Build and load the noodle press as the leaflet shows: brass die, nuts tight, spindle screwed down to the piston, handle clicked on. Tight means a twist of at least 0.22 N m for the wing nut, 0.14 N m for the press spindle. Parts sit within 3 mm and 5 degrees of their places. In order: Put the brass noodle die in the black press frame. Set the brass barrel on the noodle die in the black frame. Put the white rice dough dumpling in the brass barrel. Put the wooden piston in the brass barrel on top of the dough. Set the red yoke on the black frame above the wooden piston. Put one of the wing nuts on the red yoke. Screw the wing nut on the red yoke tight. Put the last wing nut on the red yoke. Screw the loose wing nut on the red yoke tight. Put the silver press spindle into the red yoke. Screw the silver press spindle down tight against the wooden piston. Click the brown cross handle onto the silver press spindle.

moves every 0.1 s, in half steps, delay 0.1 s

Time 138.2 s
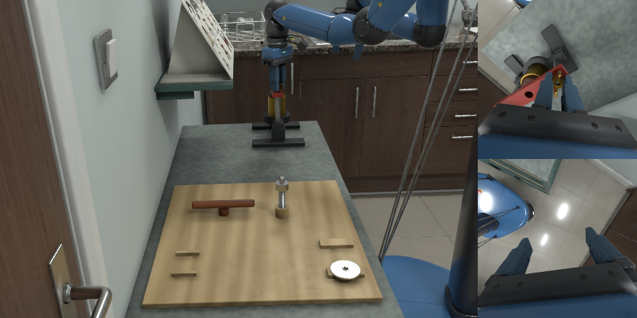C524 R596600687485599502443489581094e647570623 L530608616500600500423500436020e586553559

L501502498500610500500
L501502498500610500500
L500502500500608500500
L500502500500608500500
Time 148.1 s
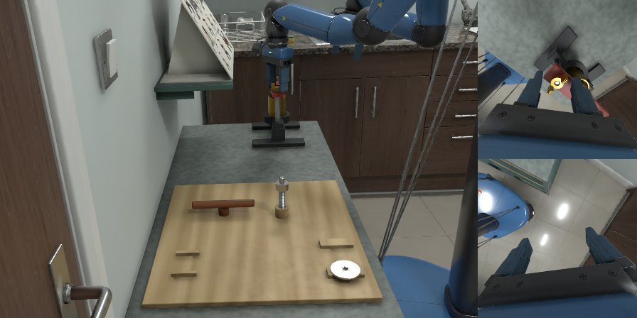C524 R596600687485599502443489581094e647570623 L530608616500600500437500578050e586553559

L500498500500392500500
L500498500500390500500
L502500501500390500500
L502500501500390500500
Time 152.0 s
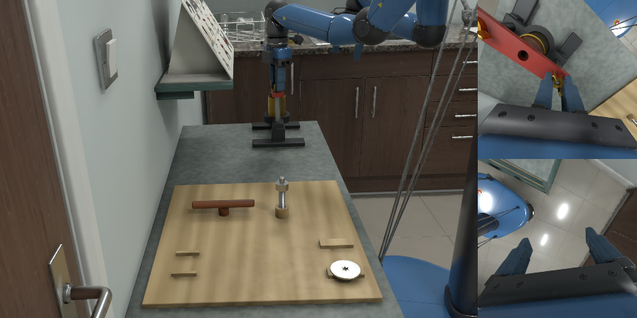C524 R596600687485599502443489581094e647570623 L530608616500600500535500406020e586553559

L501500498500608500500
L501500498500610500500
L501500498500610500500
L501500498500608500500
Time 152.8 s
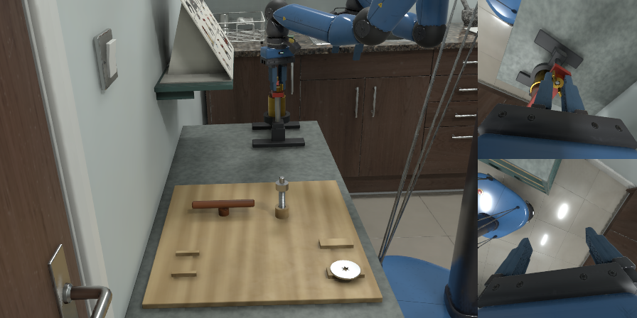C524 R596600687485599502443489581094e647570623 L530608616500600500404500473020e586553559

L501500498500610500500
L501500498500610500500
L501500498500608500500
L500500500500608500500
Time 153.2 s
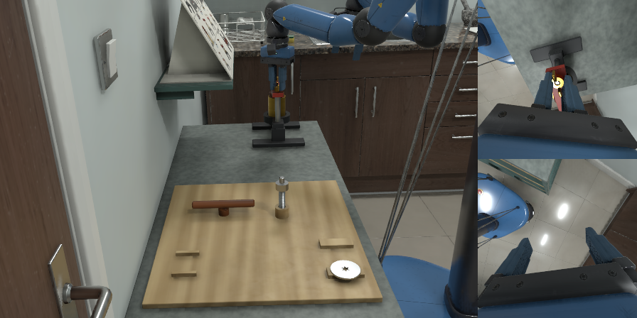C524 R596600687485599502443489581094e647570623 L530608616500600500415500553020e586554559

L500500500500610500500
L500500500500610500500
L500500500500610500500
L500500500500608500500
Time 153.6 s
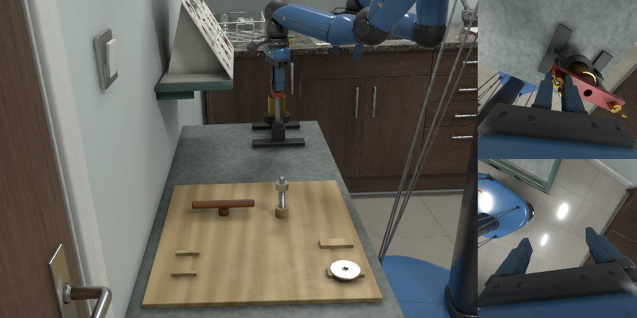C524 R596600687485599502443489581094e647570623 L530609616500600500482500598020e586553559

L500500500500602500530
L500500500500572500500
L500500500500538500500
hold
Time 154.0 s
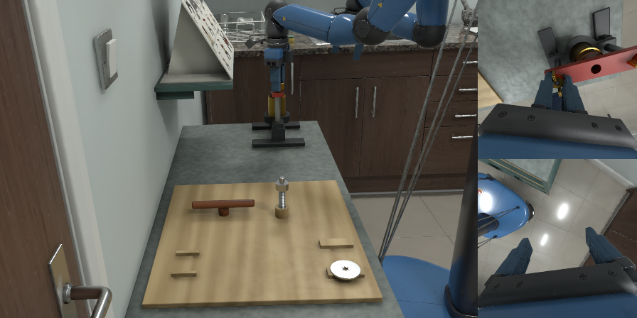C524 R596600687485599502443489581094e647570623 L530609616500600500550500587020e586553559

L500500500500504500500
hold
hold
hold
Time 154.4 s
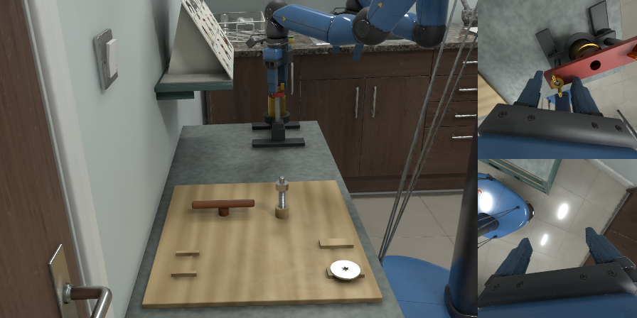C524 R596600687485599502443489581094e647570623 L530609616500600500556500583050e586553559

hold
L501498498500454500500
L501498498500408500500
L500500500500392500500
L500500500500392500500
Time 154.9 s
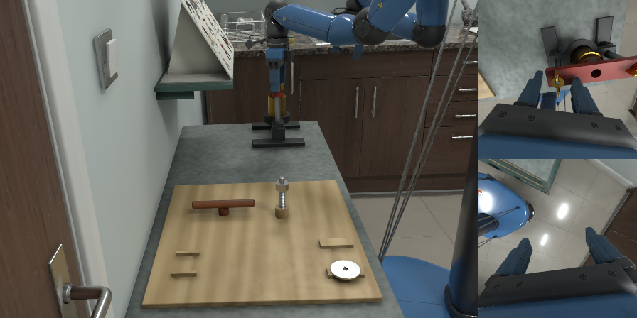C524 R596600687485599502443489581094e647570623 L530608616500600500525500597050e586553559

L500500500500390500500
L500500500500390500500
L500500500500392500500
L500498500500392500500
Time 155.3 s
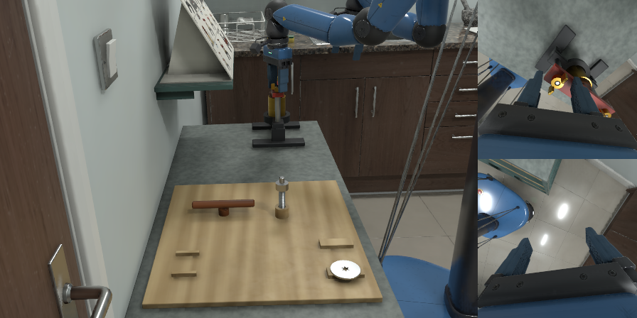C524 R596600687485599502443489581094e647570623 L530609616500600500445500583050e586553559

L500498500500392500500
L500500500500392500500
L501500498500390500500
L501500498500390500500
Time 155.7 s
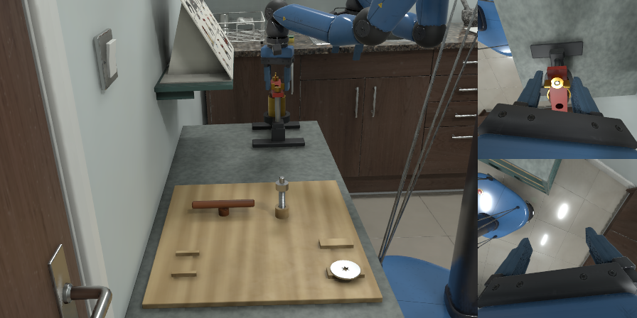C524 R596600687485599502443489581094e647570623 L530609616500600500401500516050e586554559

L500500500500392500500
L500500500500392500500
L500498500500392500500
L500498500501392498500
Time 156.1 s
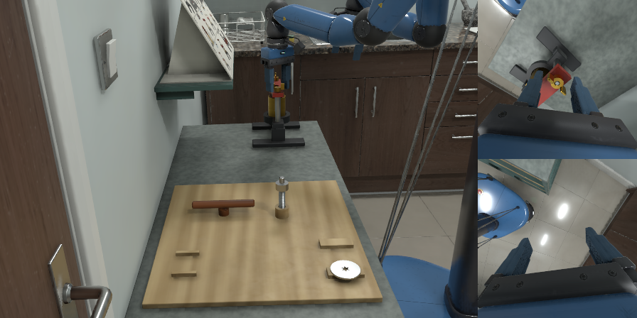C524 R596600687485599502443489581094e647570623 L530609616499600500421500438050e586554559

L500500500501390498500
L500500500500390500500
L502500501500392500500
L502498501500392500500
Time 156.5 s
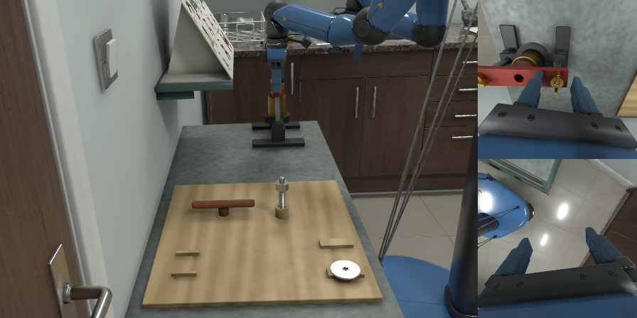C524 R596600687485599502443489581094e647570623 L530609616500600500493500400050e586553559

L501500498500392500500
L500500500500392500500
L500500500500390500500
L500498500500390500500
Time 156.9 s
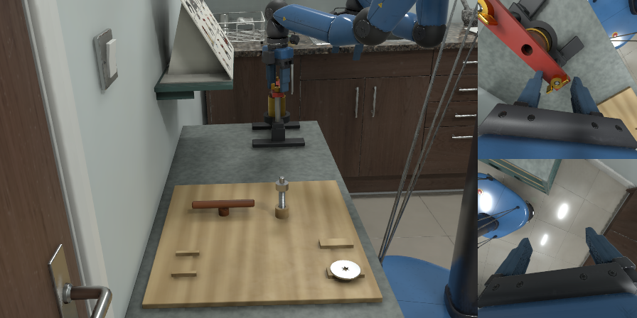C524 R596600687485599502443489581094e647570623 L530609616500600500568500427050e586553559

L500500500500392500500
L500500500500392500500
L500500500500390500500
L501498498500396500461
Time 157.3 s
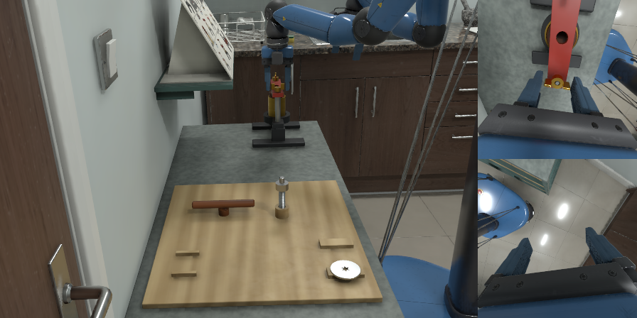C524 R596600687485599502443489581094e647570623 L530609616500600500600500501050e586553559

L501498498500428500500
L500500500500462500500
hold
hold
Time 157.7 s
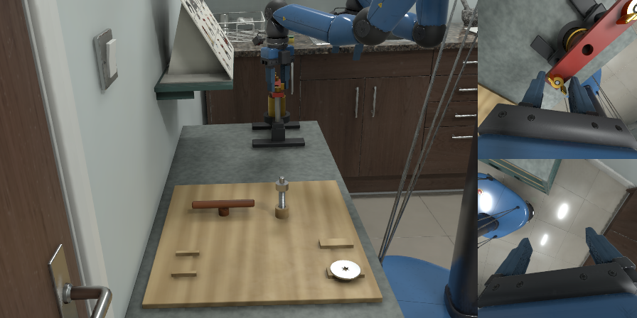C524 R596600687485599502443489581094e647570623 L530609616500600500584500554036e586553559

L500500500500500500500
hold
hold
hold
L500500500500546500500
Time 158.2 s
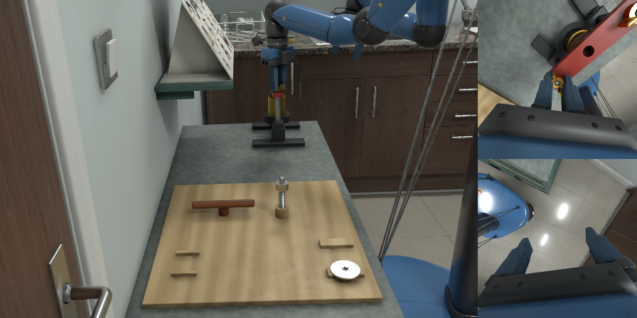C524 R596600687485599502443489581094e647570623 L530609616500600500584500555020e586553559

L500500500500592500500
L500500500500608500500
L500500500500608500500
L500500500500608500500
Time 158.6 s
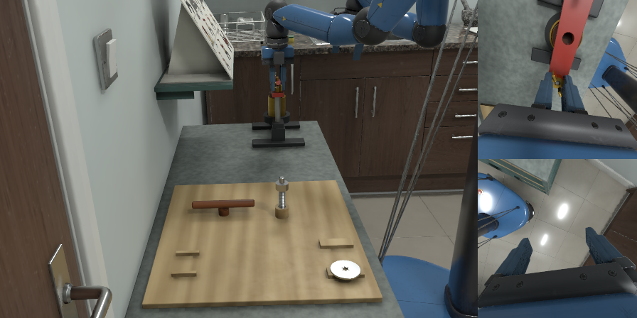C524 R596600687485599502443489581094e647570623 L530609616500600500600500493020e586553559

L500500500500610500500
L500500500500610500500
L500500500500608500500
L500500500500608500500
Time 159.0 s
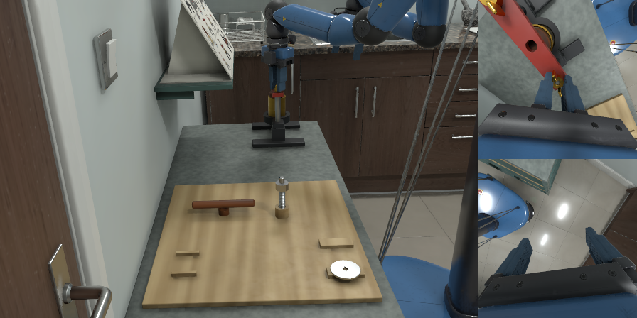C524 R596600687485599502443489581094e647570623 L530609616500600500562500422020e586553559

L500500500500610500500
L500500500500610500500
L501500498500608500500
L501500498500608500500
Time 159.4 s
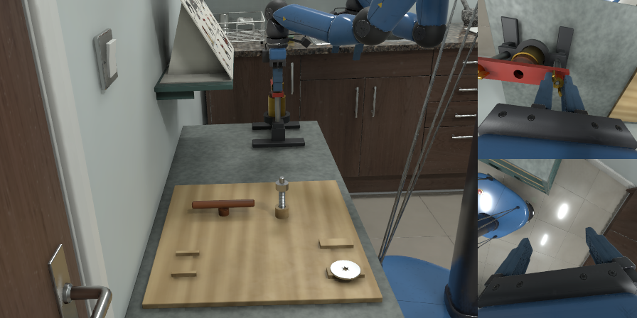C524 R596600687485599502443489581094e647570623 L530609616500600500484500401020e586553559

L501500498500610500500
L501500498500610500500
L501500498500610500500
L501500498500608500500
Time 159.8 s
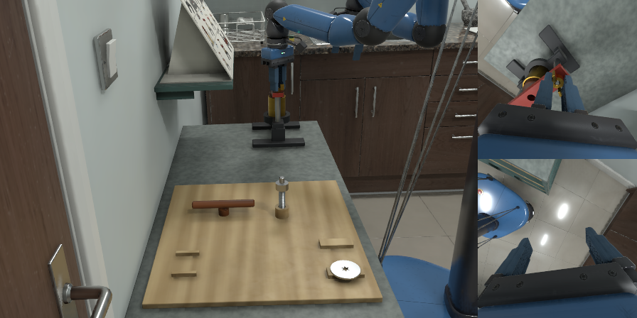C524 R596600687485599502443489581094e647570623 L530609616500600500417500445020e586554559

L501500498500608500500
L501500498500608500500
L501500498500610500500
L501500498500610500500
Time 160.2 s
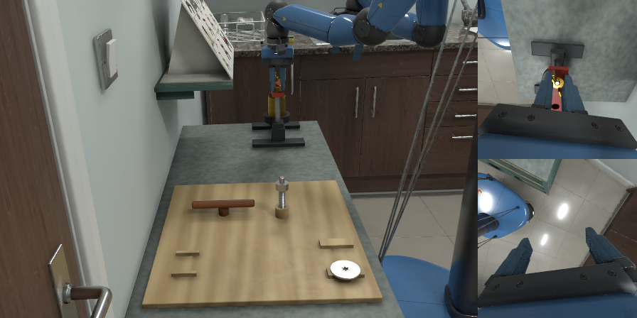C524 R596600687485599502443489581094e647570623 L530609616500600500403500524020e586554559

L501500498500610500500
L500500500500610500500
L500500500500608500500
L500500500500608500500
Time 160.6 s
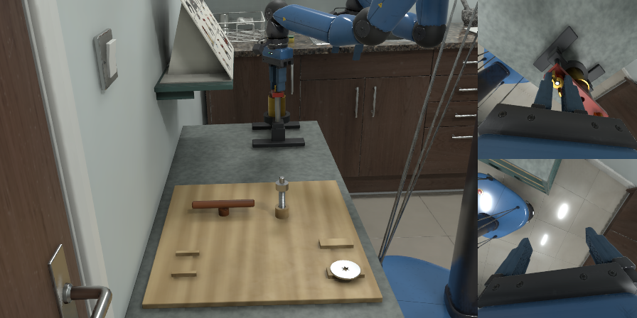C524 R596600687485599502443489581094e647570623 L530609616500600500452500588020e586553559

L501500498500610500500
L501500498500610500500
L500500500500602500530
L500500500500572500500
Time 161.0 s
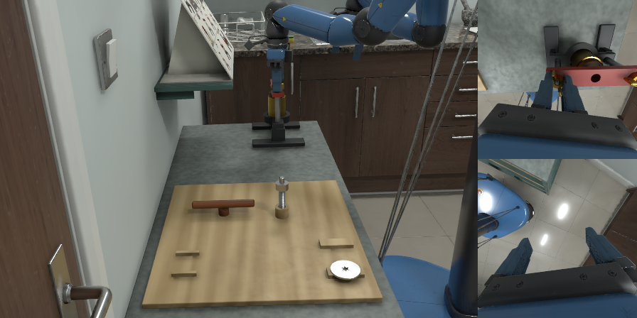C524 R596600687485599502443489581094e647570623 L530609616500600500532500595020e586553559

L500500500500538500500
L500500500500514500500
hold
hold
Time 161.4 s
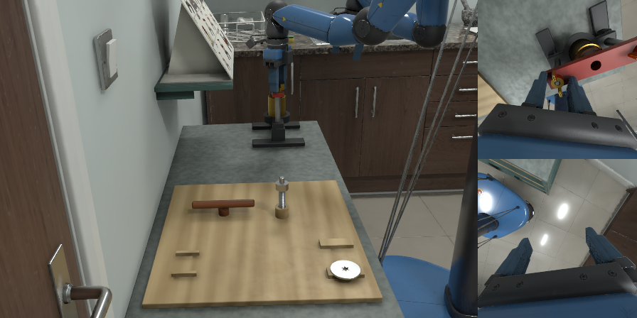C524 R596600687485599502443489581094e647570623 L530609616500600500556500583044e586553559

hold
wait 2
L501498498500456500500
L500498500500410500500
L500500500500392500500
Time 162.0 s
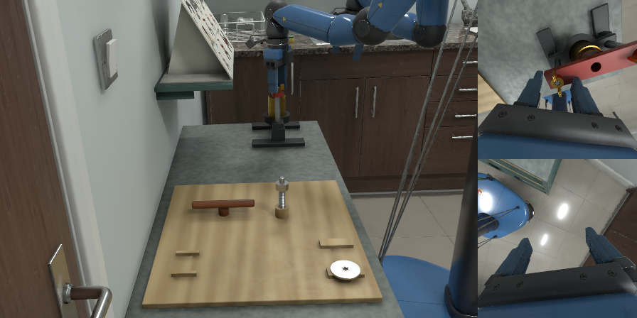C524 R596600687485599502443489581094e647570623 L530609616500600500544500590050e586553559

L500500500500390500500
L500500500500392500500
L500500500500392500500
L501500498500390500500
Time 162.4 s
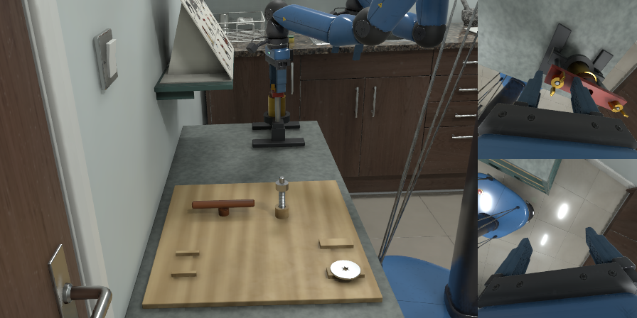C524 R596600687485599502443489581094e647570623 L530609616500600500464500593050e586553559

L501500498500392500500
L500498500500392500500
L500498500500392500500
L500500500500392500500
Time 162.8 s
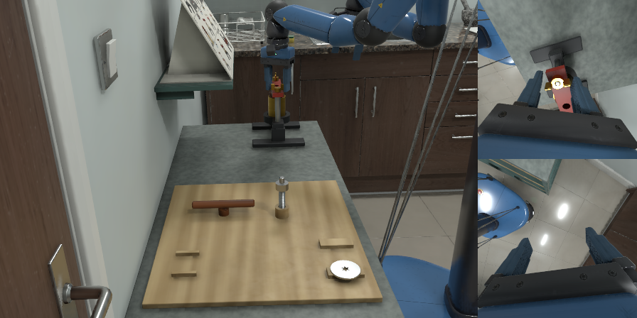C524 R596600687485599502443489581094e647570623 L530609616500600500407500537050e586554559

L500500500500392500500
L500498500500392500500
L500498500500398500461
L500500500500428500500
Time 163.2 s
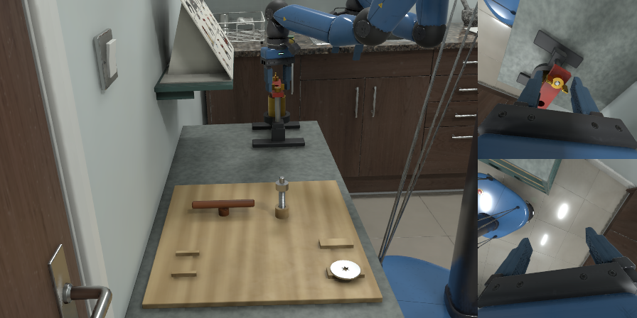C524 R596600687485599502443489581094e647570623 L530609616499600500410500457050e586554559

L500500500501462498500
L500500500501486498500
hold
hold
